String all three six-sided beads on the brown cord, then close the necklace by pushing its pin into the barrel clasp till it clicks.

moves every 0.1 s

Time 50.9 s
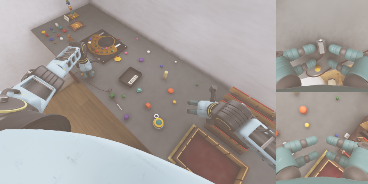C560 R567634307504587550600500492014t519485609i519515609m481515609r481485609e611588218 L419670378495600498533500405022t519519609i519481609m481481609r481519609e420588307 E522560

Lt500495500i500504500m500505500
L500496498t500495500i500504500m500505500r500495500
Lt500495500i500504500m500505500r500495500
Lt500495500i500504500m500505500r500495500
Lt500495500i500504500m500505500r500495500
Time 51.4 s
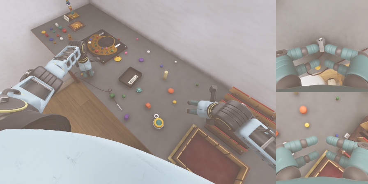C560 R567634307504587550600500492014t519485609i519515609m481515609r481485609e611588218 L419668378495600498533500406008t519511609i519487609m481488609r481512609e419588306 E522560

Lt500499500i500500501m500505500r500495500
Lt500501500i500499500m500505500r500495500
Lm500505500r500495500
Lt500498499i500503499m500501499r500499499
Lt500496498i500505497m500502497r500498497
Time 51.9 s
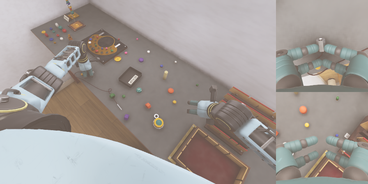C560 R567634307504587550600500492014t519485609i519515609m481516609r481485609e611588218 L419668378495600498533500406008t519511609i519487609m481493610r481507609e419588306 E522560

hold
Li500505497m500503497r500497497
L500498499t500497498
L500497499t500496498i500506497m500504498r500496498
L500496499m500504497r500496497
